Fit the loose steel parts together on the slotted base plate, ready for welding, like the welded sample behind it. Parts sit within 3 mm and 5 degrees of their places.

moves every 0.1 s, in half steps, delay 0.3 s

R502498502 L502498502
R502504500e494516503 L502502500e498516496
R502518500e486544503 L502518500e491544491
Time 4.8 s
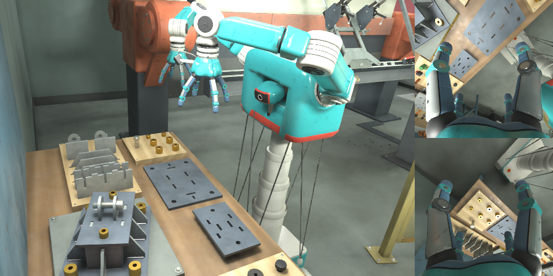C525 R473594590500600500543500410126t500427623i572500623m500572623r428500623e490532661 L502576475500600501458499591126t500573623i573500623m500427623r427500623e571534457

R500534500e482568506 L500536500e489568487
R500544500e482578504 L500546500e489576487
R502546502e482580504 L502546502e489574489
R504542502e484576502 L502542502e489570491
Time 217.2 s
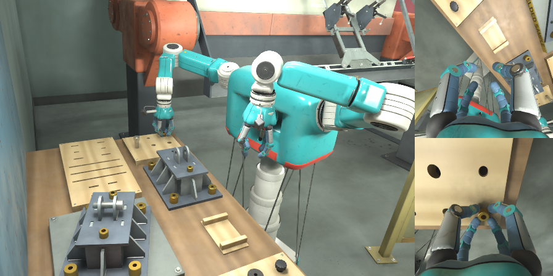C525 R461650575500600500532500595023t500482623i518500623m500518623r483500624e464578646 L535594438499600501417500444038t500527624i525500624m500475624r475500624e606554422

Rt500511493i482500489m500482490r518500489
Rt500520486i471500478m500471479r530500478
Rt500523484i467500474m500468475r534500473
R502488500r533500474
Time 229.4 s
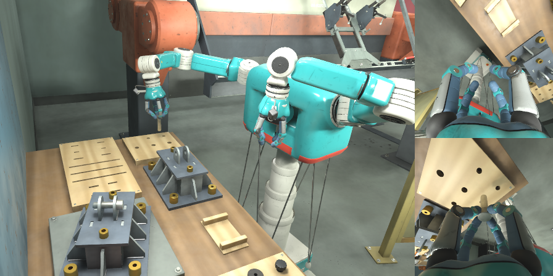C525 R458626565520598493590485540017t500485622i517500622m500516622r486500622e478580637 L547594453499600501414499449032t500523623i523500623m500477623r477500623e617554434

Rm501469477
Rm502469477
Rm502469477
Rm502469477
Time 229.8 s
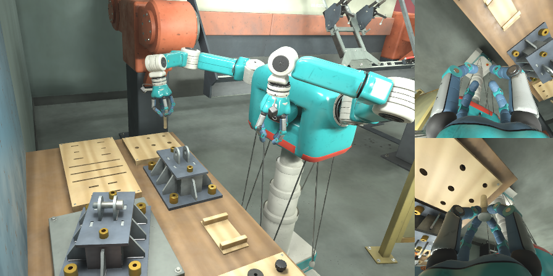C525 R463627573520598492592484537017t500485622i517500622m500516622r486500622e484580643 L549594459499600501412500452032t500523623i523500623m500477623r477500623e618554436

Rm502469477
Ri467501476m502469477
Rm502469477r529501479 L504496502
Rm502469477 B500500500
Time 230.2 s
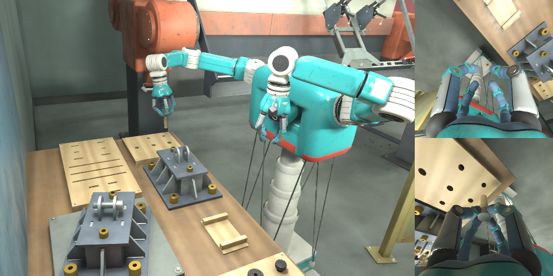C525 R463627574520598492592485537017t500485622i517500622m500516622r486500622e485580644 L549594459499600501412499453032t500523623i523500623m500477623r477500623e617554436

R507494493501498506500i467501476m502469477 L487502507502506502500
R518492482499494514500i467501476m502469477 L462506518505514506500
R529490469498490522500i467501476m502469477 L438514526505522508500
R538490460499488528500i467501476m502469477 L419522534507530509500
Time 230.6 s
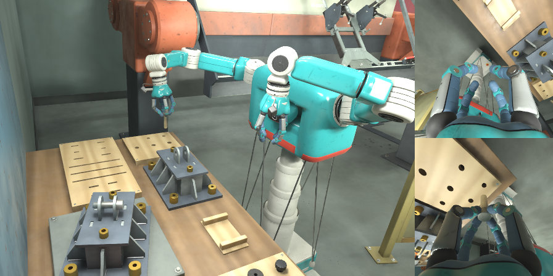C525 R463627574520598492592485537017t500485622i517500622m500516622r486500622e485580643 L549594459499600501412500453032t500523623i523500623m500477623r477500623e617554436

R544492453499488530500i467501476m502469477r529501479 L409528539509534511500
R544494453499486532500i467501476m502469477r529501479 L409530539509534513500
R546494453499486532500i467501476m502469477r529501479 L409530539507532513500
R546494453499486532500t501521487i467501476m502469477r529501479 L409530539509532513500
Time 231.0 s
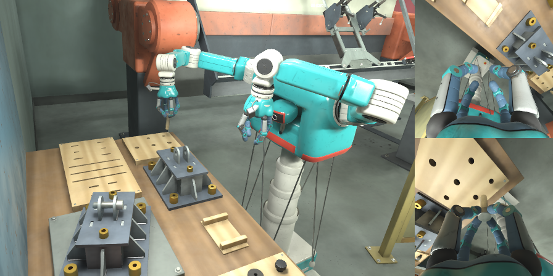C525 R468626569507599492591497541017t500485622i517500622m500516622r486500622e485578642 L538597463495600505407497464032t500523623i523500623m500477623r477500623e606557437

R544494453499486532500t501521487i467501476m502469477r529501479 L409530539509534513500
R544494453497486532500t501521487i467501476m502469477r529501479 L409530539507534513500
R544494455497488532500t501521487i467501476m503469477r529501479 L409530539507534513500
R544494455499486534500t501521487i467501476m503469477r529501479 L412534541509534513500
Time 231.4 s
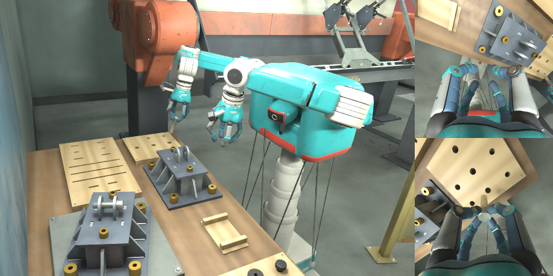C525 R478625557481598491583521552017t500485622i517500622m500516622r486500622e483576634 L515605473488598516401490492032t500523623i523500623m500477623r477500623e590563443

R544496453499486534500t501521487i467501476m503469477r529501479 L425536536507528511500
R542496454499486532500t501521487i467501476m503469477r529501479 L448536527505520508500
R544494453499486532500t501521487i467501476m503469477r529501479e514490422 L472526517503512506500
R544494453499486532500t501521487i467501476m503469477r529501479e518490422 L489512509
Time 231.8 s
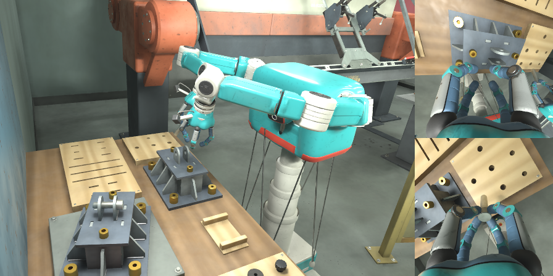C525 R487624546458590486569542559017t500485622i517500622m500516622r486500622e483575622 L494612482485595526403480517032t500523623i523500623m500477623r477500623e573571455

R544496453499486532500t501521487i467501475m503469477r529501479e524486421 L500502502500502502500
R542496456499488534500t501521487i467501475m503469477r529501479e532476418 L502500502
R542496456497488534500t501521487i467501475m503469477r529501479e544456417
R542496454497486532500t501521487i467501475m503469477r529501479e556450416
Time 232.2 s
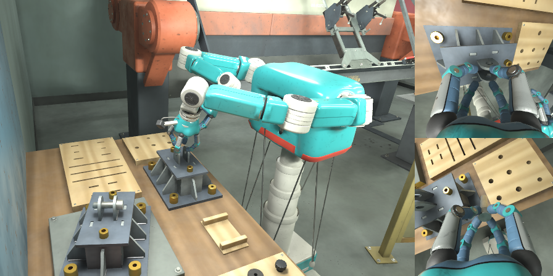C525 R495624535439576480550557565017t500485622i517500622m500516622r486500622e486573605 L486619486484594530407476526032t500523623i523500623m500477623r477500623e567576462

R542494454499486532500t501521487i467501475m503469477r529501479e557462422
R540496454499486532500t501521487i467501475m503469477r529501479e559486424
R537500452499486532500t501521487i467501475m503469476r529501479
R533502450499486534500t501521487i467501475m503469476r529501479
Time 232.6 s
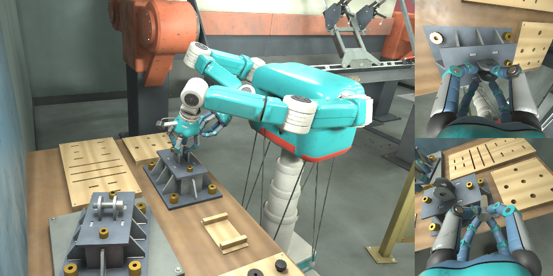C525 R504623525424558472527568568017t500485622i517500622m500516622r486500622e496565586 L486619486484594531407476527032t500523623i523500623m500477623r477500623e567576462

R525510449499486534500t501521487i467501475m503469477r529501479
R513520448499486532500t501521487i467501475m503469477r529501479
R498524458499488528500t501521487i467501475m503469477r529501480e525542467
R487524473498492522500t501521487i467501475m503469477r529501480e503548486
